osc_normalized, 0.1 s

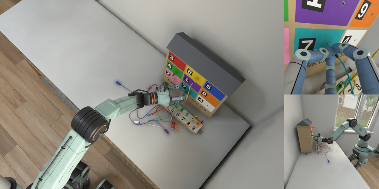R 711 -221 130, 70 -71 -9, -71 -68 -18, 1, tips 0 -4 143, 10 3 145, -11 3 145. Base. Camera 191 -310 1284, 32 21 -92, 58 -81 1

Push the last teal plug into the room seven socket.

[0.022, -0.006, 0.000, 0.000, 0.000, 0.000, 0.98, 0.000, 0.000, 0.000, 0.000, 0.000, 0.000, 0.000, 0.000, 0.000, 0.000, 0.000, 0.000]
